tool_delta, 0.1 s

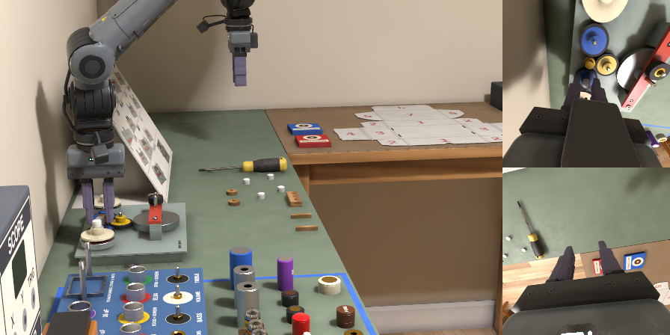R -34 343 2026, 0 100 0, -9 0 100, 46. L -273 466 1363, 0 100 0, 100 0 9, 23. Base. Camera 526, 0 27 96, 100 2 0

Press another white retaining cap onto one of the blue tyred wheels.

R500500501 L502504474500500498506
